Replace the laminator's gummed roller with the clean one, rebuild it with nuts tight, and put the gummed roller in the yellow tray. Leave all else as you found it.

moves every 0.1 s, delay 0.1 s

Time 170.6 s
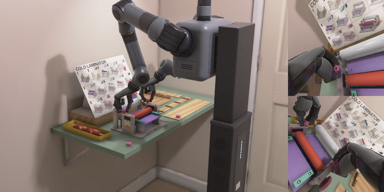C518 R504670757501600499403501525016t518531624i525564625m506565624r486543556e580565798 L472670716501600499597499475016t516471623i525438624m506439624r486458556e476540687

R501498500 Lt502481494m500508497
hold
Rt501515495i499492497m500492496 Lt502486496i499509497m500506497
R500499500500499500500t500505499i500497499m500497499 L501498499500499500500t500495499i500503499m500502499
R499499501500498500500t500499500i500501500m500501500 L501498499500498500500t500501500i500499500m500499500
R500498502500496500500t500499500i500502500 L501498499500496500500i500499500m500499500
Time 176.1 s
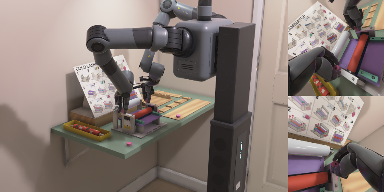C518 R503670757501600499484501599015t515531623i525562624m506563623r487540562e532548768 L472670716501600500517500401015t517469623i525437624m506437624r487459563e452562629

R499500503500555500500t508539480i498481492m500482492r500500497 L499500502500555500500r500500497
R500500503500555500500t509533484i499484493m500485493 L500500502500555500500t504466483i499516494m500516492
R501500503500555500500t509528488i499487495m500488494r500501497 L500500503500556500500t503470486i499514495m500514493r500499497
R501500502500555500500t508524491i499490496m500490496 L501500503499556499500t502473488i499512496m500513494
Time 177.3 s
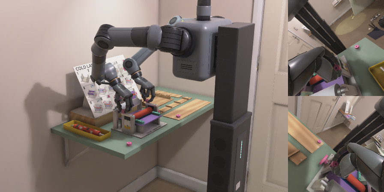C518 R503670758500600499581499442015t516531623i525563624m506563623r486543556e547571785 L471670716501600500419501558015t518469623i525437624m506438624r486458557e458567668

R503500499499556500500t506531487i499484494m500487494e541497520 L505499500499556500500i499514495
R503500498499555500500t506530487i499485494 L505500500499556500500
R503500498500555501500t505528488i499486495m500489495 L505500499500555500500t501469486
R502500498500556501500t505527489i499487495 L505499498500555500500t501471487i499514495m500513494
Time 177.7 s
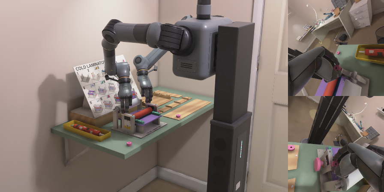C518 R503670758501600499512499401015t516531623i525563624m506563623r486543556e564570793 L472670716501600500488501599015t518469623i525437624m506438624r486457557e466563681

R502500497499556500500 L504499498500556500500e516476515
R501500497499555500500t505526490m500490496 L503499498500556500500t501473488i499513495m500512494e516473512
R500500497500555501500 L503499497500555500500t501473489i499513496
R499499496500555501500t505527489m500489495 L502499497499555500500
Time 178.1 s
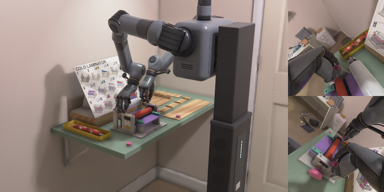C518 R503670757501600499428500431016t516531623i525563624m506563623r486543556e581564798 L472670716501600500572500569015t518468622i525436624m506437624r486457557e473550688

R498499496499556501500e485477497 L501499497499556500500t501472488i499514495m500514494e504480498
R497499498499556501500e490495499 L500499498500556500500
R499499499501552500500t506529488e498515501 L500499499500551499500
R500499500502532499500t506531487e503518502 L501499499500532499500
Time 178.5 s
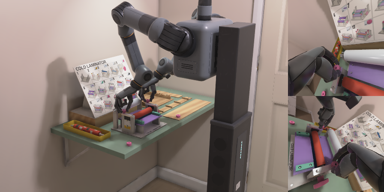C518 R503671757500600498400500497016t516530623i525562623m506562623r486543556e578560797 L472671716500600499600500503015t517468622i525437624m506437624r486457557e475543687

hold
R500499500500502500500t506531487i499485495m500487495 L500499500500502500500
R500499500t506532486m500487494 Lt501475490i499512496m500513494
Rt505524491i499488496m500490496 L500499499t500484495i499508498m500508497
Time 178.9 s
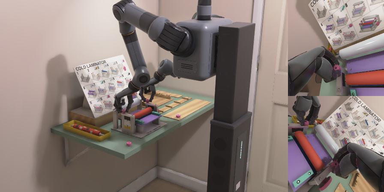C518 R503671757502600499403502525016t516531623i525563624m506563623r486543556e579564797 L472670716501600499597499476015t517468622i525437624m506437624r486457557e476540687

Rt501508498i500496499m500496499 L500499499500499500500t500494498i500503499m500503499
R500499500500498501500t500499500i500500499m500501500e505503500 L500498499500498500500t501500500i500499500m500499500
R500498500500495500500t500499500i500501500e509503501 L500498499500496500500t500501500i500499500m500499500
R501497501500491500500t500499500i500502500m500502500 L501497499500491500500t500501500i500498500m500499500
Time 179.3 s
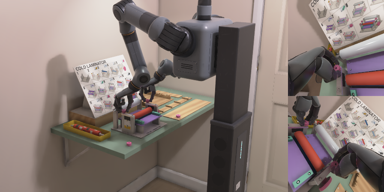C518 R503670757501600499403501523019t517529623i525564624m506564624r486543556e581565798 L472670716501600499597499477019t517470623i525435624m506435625r486457557e476540687

R501497501500474500500t500499500i500502500m500502500 L500497500500473500500t500501500i500498500m500498500
R500497500500455500500t500494500i500505500m500505500r500499502 L499498500500455500500t500506500i500495500m500495500r500501502
R500499500500446500500t500494500i501506500m500505500r500499505 L499499500500447500500t500507500i501494500m500495500r500501505
R500500501500445500500i500503501r500499505 L499500500499446499500i500496500r500501505
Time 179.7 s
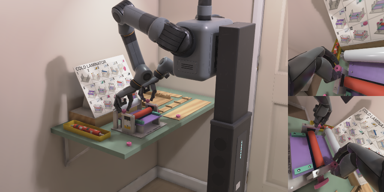C518 R503669757501600500401501485024t517526623i525567624m506567624r486543557e583562798 L472669716500600500599500516024t517473623i525432624m506433625r487458557e474544687

R499500500499445500500t500499500r500499505e481503498 L499501500499446499500t500502501i500500501r500501506
R500500499499445499500i500500501r500499505 L499501499500446500500r500501505
R501501499500445499500m500501501r500499504 L499501499500446500500i500501500r500501504
R500500499500446499500r500499503 L499500499500446500500
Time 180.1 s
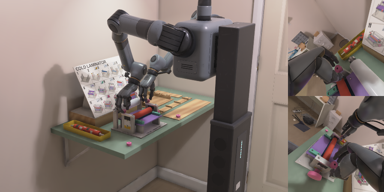C518 R503669757500600499452499412032t517522623i526571625m506570624r487541565e572563796 L472669716501600499547500588032t517478624i526429625m506429625r487460565e468557684

R499500499500446499500i500500499 L500500498500446500500
R499499499500445499500 L500501498500446500500
R500500499500445499500 L500501498500446500500
R500500499501445499500 L500500498500446500500e484511474
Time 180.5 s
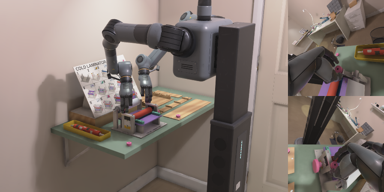C518 R503669757499600498531499405032t517522623i526571624m506571625r487540567e555566790 L472669716501600499468501595032t517478624i526429625m506429625r487460566e462566675

R501500498501445499500 L500500499501446500500
R501499498501444499500 L500500499501446500500
R501500499501445500500 L501501498501446500500
R500500499501445500500e472488475 L501500499501445500500e485497455
